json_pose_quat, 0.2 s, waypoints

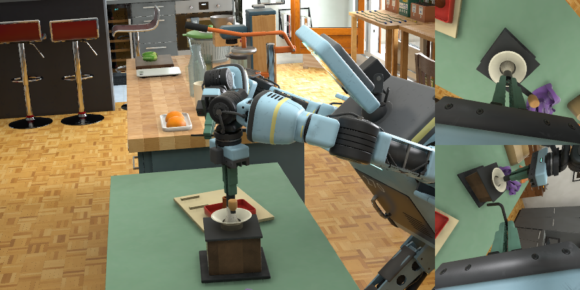R 576 -176 1070, 47 71 -52, 28 44 85, 4. L 615 61 992, 0 -1 -100, -14 99 -1, 9. Base. Camera 1257 1610 1626, -35 -89 -30, -92 38 -4
{"right": {"position": [0.576, -0.176, 1.070], "rotation": [0.141, 0.249, 0.836, 0.469], "gripper": 0.004}, "left": {"position": [0.615, 0.061, 0.992], "rotation": [0.003, 0.072, -0.997, 0.004], "gripper": 0.009}, "base": [0.000, 0.000, 0.000]}

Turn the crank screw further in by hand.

{"right": {"position": [0.576, -0.176, 1.069], "gripper": 0.000}, "left": {"position": [0.616, 0.061, 0.992], "rotation": [-0.001, -0.171, -0.985, 0.003], "gripper": 0.000}}
